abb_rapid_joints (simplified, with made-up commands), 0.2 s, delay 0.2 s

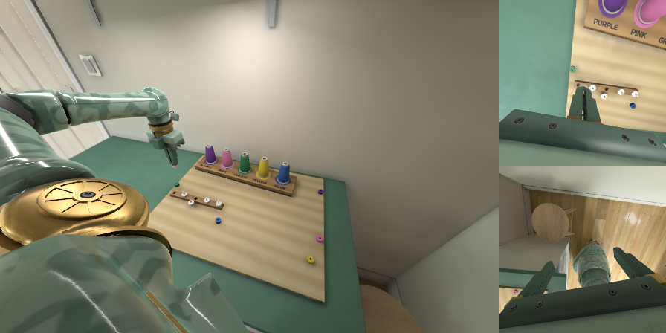R joints 105 74 -87 125 -124 119 -128, 388 -326 220, 0 0 -100, -65 -76 1, 110. L joints 71 111 -75 99 126 -92 41, 271 630 158, 0 0 -100, 44 -90 0, 4. Torso joints 300. Base. Head 48 39. Camera 138 64 546, 52 58 -63, 74 -67 0
T_ROB_R: MoveAbsJ [105.2,73.6,-87.2,125.2,-123.7,119.2,-128.1], v10, fine, tool0;
T_ROB_R: g_MoveTo 110.0;
T_ROB_L: MoveAbsJ [70.6,111.1,-75.1,98.7,125.7,-92.4,41.3], v10, fine, tool0;
T_ROB_L: g_MoveTo 3.9;
Set_torso [299.9];
Set_base [0.0,0.0,0.0];
Set_head [48.1,39.1];

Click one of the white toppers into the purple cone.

T_ROB_L: MoveAbsJ [68.5,93.6,-59.3,77.9,127.6,-110.7,46.6], v500, fine, tool0;
T_ROB_L: g_MoveTo 0.0;
Set_base [0.1,0.0,0.0];
Set_head [47.9,39.2];
